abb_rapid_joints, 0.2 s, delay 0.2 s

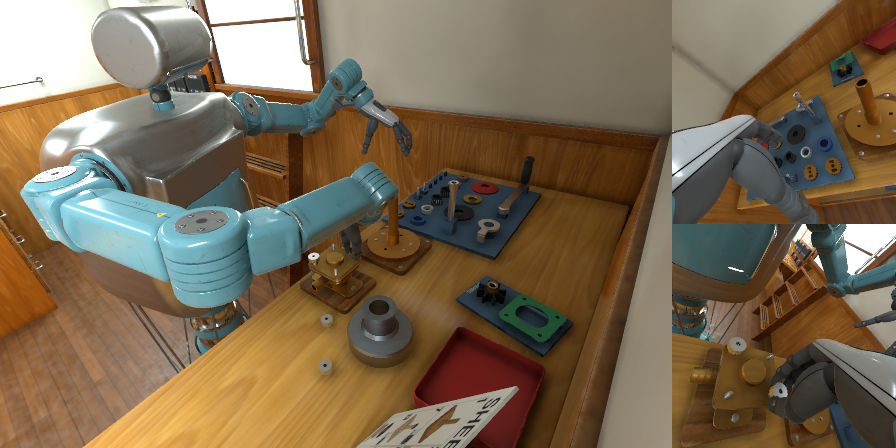R joints 98 17 -96 84 -57 64 116, 437 26 941, 0 0 -100, -52 86 0, 16, tips 15 29 124, 25 58 126, 6 61 125. L joints 35 66 -1 130 64 -95 37, 441 356 1041, 0 0 -100, -100 0 0, 96, tips 15 12 123, 21 -106 124, 4 -106 125. Torso joints 278. Base. Camera 630 -548 1397, -31 78 -54, 95 31 -9
T_ROB_R: MoveAbsJ [97.6,16.9,-96.1,84.2,-57.5,63.6,116.4], vmax, fine, tool0;
T_ROB_R: g_MoveTo 15.7;
T_ROB_R: Set_thumb [15.1,29.2,123.9];
T_ROB_R: Set_index [25.4,58.4,125.6];
T_ROB_R: Set_middle [5.6,61.3,124.6];
T_ROB_L: MoveAbsJ [35.4,66.4,-1.4,129.7,64.3,-95.5,36.5], vmax, fine, tool0;
T_ROB_L: g_MoveTo 96.0;
T_ROB_L: Set_thumb [15.1,12.0,123.1];
T_ROB_L: Set_index [21.2,-105.7,124.2];
T_ROB_L: Set_middle [4.1,-106.2,125.3];
Set_torso [277.5];
Set_base [0.0,0.0,0.0];

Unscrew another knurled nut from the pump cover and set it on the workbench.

T_ROB_R: MoveAbsJ [96.3,11.4,-94.3,75.1,-54.9,75.2,101.2], vmax, fine, tool0;
T_ROB_R: g_MoveTo 0.3;
T_ROB_R: Set_thumb [18.1,56.8,113.4];
T_ROB_R: Set_index [20.9,42.2,119.2];
T_ROB_R: Set_middle [5.0,47.9,118.7];
T_ROB_L: MoveAbsJ [35.6,66.4,-1.6,129.7,64.3,-95.5,36.5], vmax, fine, tool0;
Set_base [0.2,0.1,0.0];
